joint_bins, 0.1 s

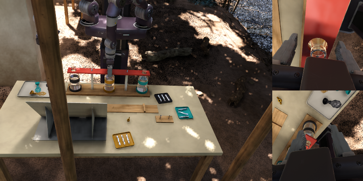R joints 43 13 44 91 1 32 -1, 325 -436 330, 0 1 -100, -69 -73 -1, 55. L joints -46 42 36 101 -2 2 -42, 279 -37 182, 0 0 -100, -100 0 0, 82. Torso joints 873. Base. Camera 1591 -37 1071, -77 12 -62, 8 99 10

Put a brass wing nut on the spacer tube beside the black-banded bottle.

122 134 130 125 128 123 133 149 128 117 126 136 130 133 125 224 128 128 128 128
